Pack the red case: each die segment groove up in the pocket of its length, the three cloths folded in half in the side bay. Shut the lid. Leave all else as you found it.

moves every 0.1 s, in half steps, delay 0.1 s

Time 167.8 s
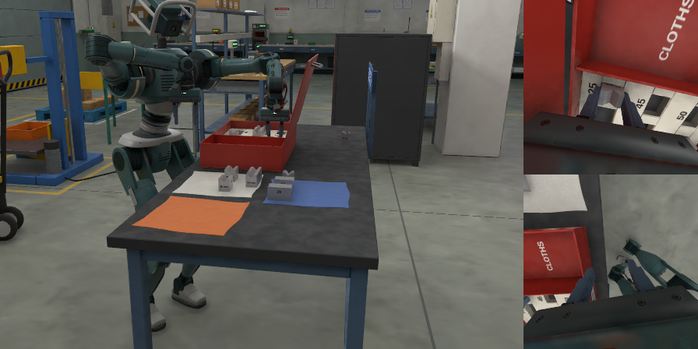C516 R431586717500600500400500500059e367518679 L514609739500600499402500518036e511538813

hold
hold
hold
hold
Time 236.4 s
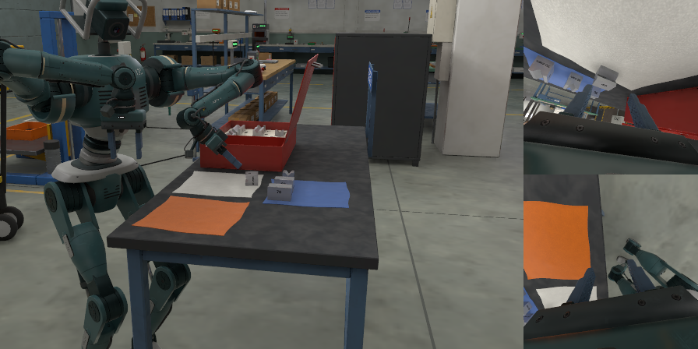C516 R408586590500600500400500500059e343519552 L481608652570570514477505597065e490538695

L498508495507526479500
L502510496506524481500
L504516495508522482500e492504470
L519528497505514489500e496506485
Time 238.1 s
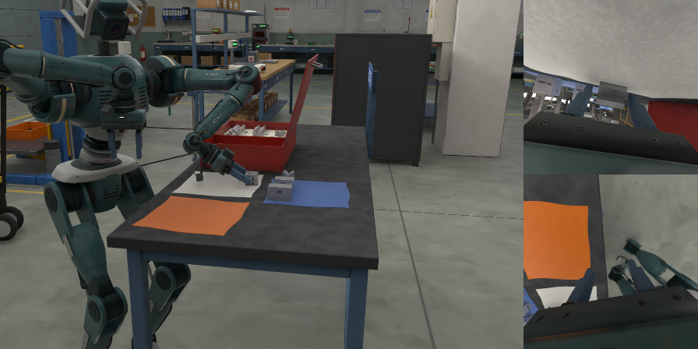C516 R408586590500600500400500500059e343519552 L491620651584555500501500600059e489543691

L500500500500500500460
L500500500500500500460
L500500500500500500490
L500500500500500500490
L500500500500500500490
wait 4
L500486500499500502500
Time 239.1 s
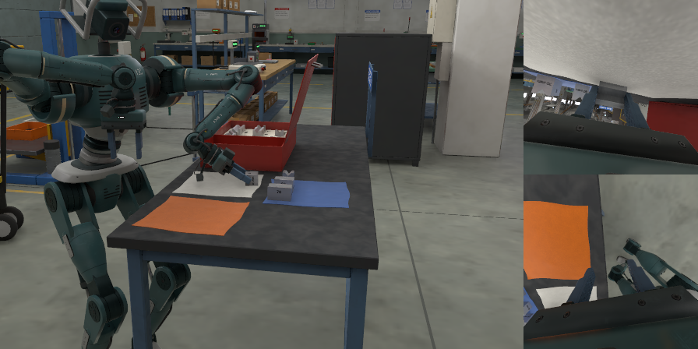C516 R408586590500600500400500500059e343519552 L492620651584555500501500600045e489543691

L497470501499496506500
L497448501500494511500
L497436501499492513500
L498436504498488514500
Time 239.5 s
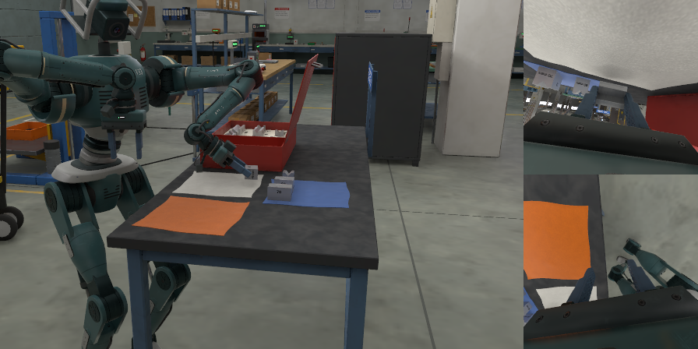C516 R408586590500600500400500500059e343519552 L491613651580560502498500600045e490539695

L499446508495482515500
L499458508492478518500
L499468508489474519500
L500474509489472519500
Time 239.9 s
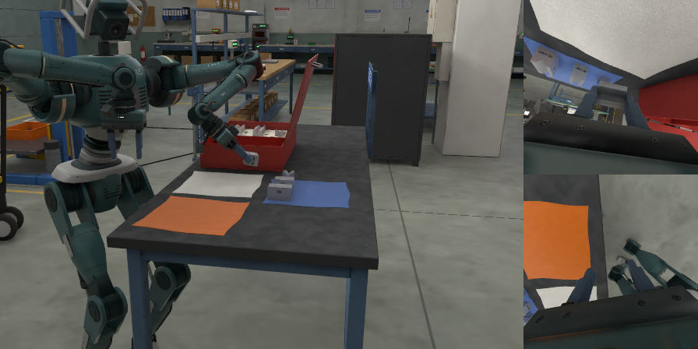C516 R408586590500600500400500500059e343519552 L491603653570571510483503599045e490532703

L500474511490472517500
L498472510492472518500
L498472510491472520500e499490526
L499472508489474519500e499488528
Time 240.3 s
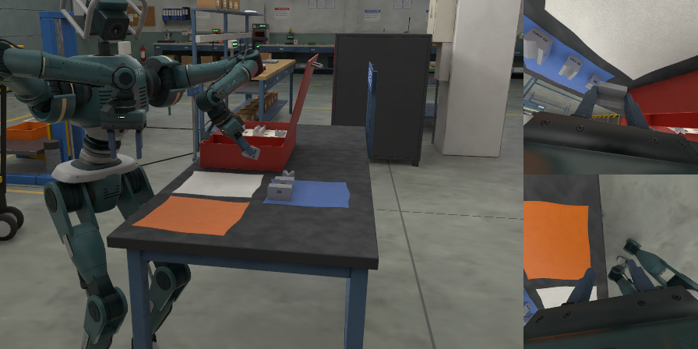C516 R408586590500600500400500500059e343519552 L491599655558580517465506593045e490531709

L499474508490474517500e499490528
L498474510490472517500e498496525
L499474513491472520500e498498530
L499476513491472520500e498498530
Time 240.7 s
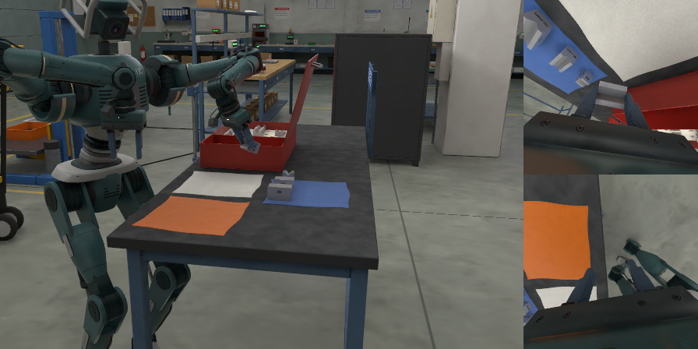C516 R408586590500600500400500500059e344518551 L490593657539590521443506582045e490529716

L499478513489472519500e496500529
L498480514489472519500e496502533
L497480516490472517500e496504533
L500480524488470512500e493502541
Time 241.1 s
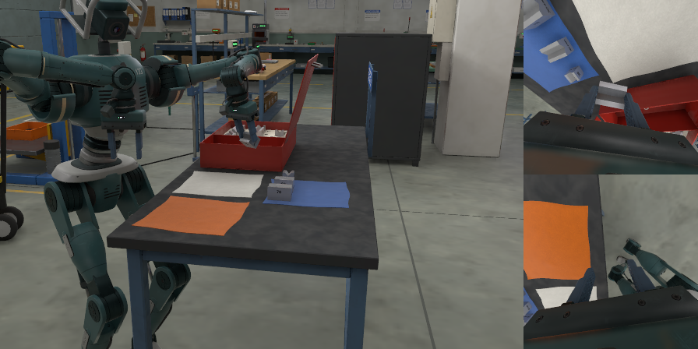C516 R408586590500600500400500500059e344518552 L490589660521596520427502568045e489530722

L503482532487468505500
L503484537486468502500
L504488541487468501500
L505494544486468502500
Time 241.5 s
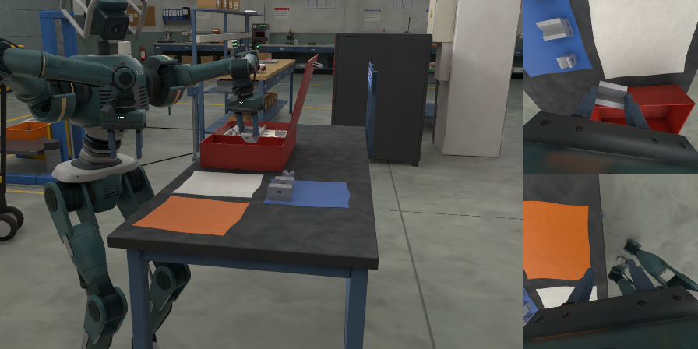C516 R408586590500600500400500500059e343518551 L491586667512598514413504549045e487531733

L504496545486468502500
L506494546486466502500
L506494546487466501500
L506494546487468501500
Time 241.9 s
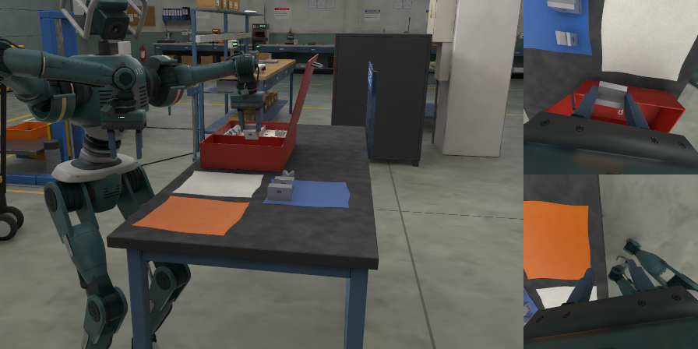C516 R408586590500600500400500500059e343518551 L492585677508600505403507525045e482535747

L506494546486468502500
L506494546486466502500
L506496546486466502500
L506496544486468502500
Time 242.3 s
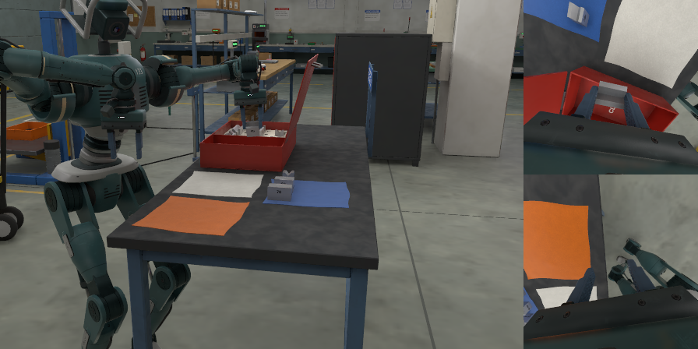C516 R408586590500600500400500500059e343518551 L493585685507600497400507503045e475541760

L506494544486468502500
L506494544486468502500
L504494545486468502500
L504494545486468502500
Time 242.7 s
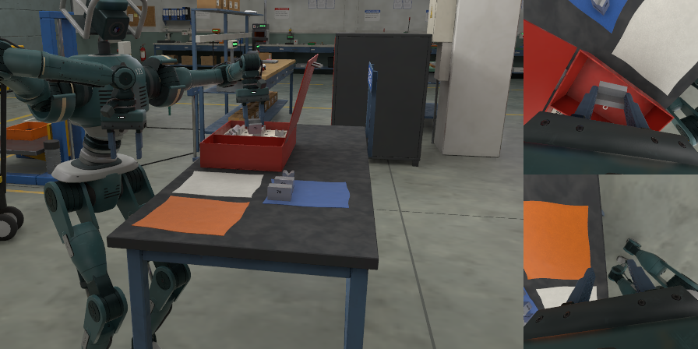C516 R408586590500600500400500500059e343518551 L494584696507599487403504476045e465547770

L504494545487466501500
L503496547488466497500e446538533
L500496548491468491500e447540527
L500496548491468490500e442538527
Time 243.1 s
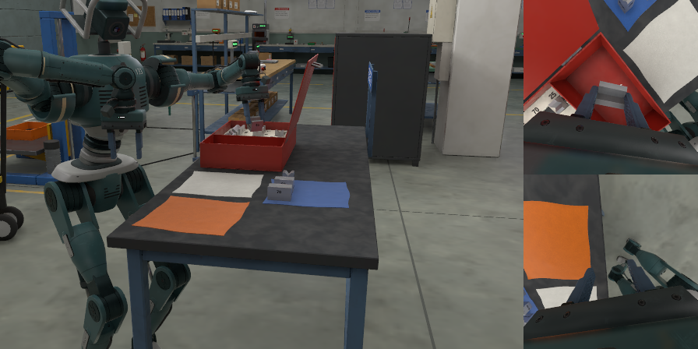C516 R408586590500600500400500500059e343518551 L495584706512597480412501452045e454554778

L500496550493466490500e441534524
L500496550493466490500e444534519
L498498549491468490500
L497496551491468490500
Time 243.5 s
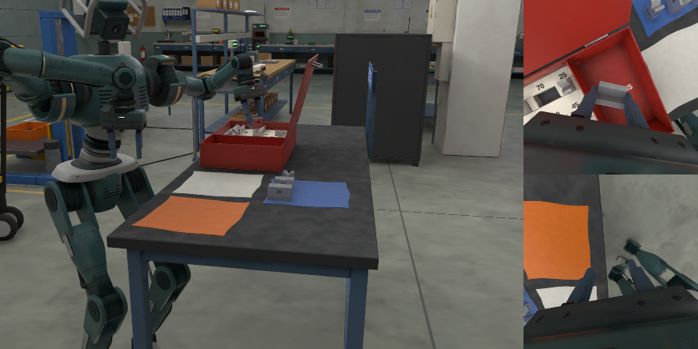C516 R408587590500600500400500500059e343518551 L495584717525595479427504432045e441561782

L497496551491466490500
L499496552491466490500
L499498552491466490500
L496496553491466490500e442536498
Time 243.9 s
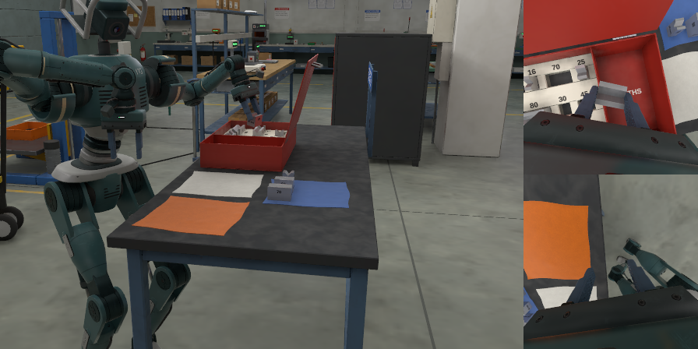C516 R408586590500600500400500500059e343518552 L495583728537591480446504416045e428568785

L496496553491466490500
L498498549491466490500
L497504547492468488500
L495512541493472490500
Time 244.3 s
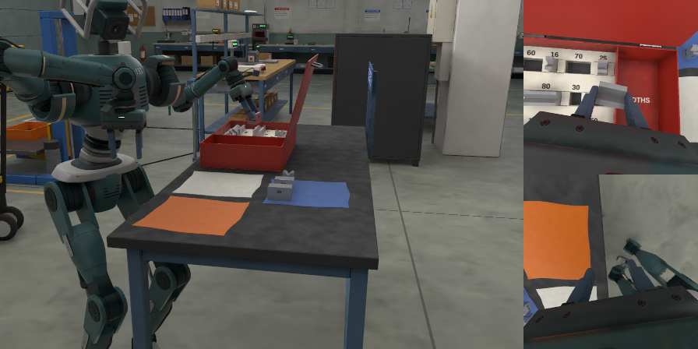C516 R408586590500600500400500500059e344518551 L494584739548586486469502405045e416574784

L493520534494478493500e454528486
L496522520497488497500e468524488
L497518507
L497516503e474474508
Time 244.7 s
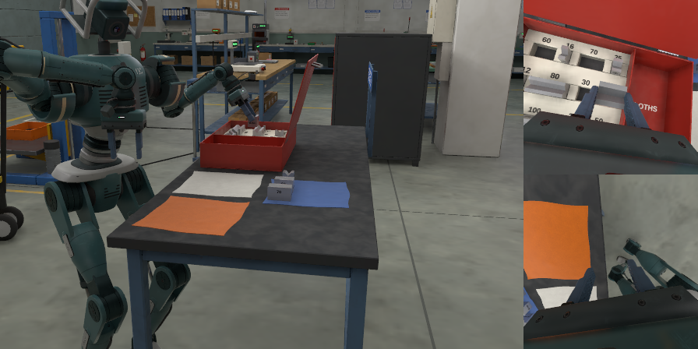C516 R408586590500600500400500500059e344518551 L493588745554584490482500402045e407580781

L497514503e459412528
L497514501e453364536
L497512501501500498500e462338527
L497514501e480324511
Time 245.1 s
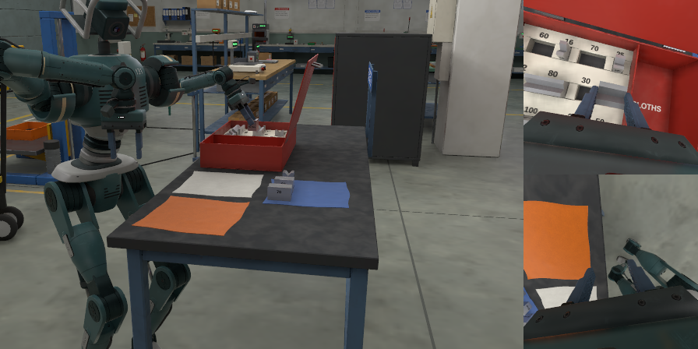C516 R408586590500600500400500500059e344518552 L493592745554584490482500402045e399564785

L494520499e499346497
L492528499e505410494
L494528499e506468496
L496524500
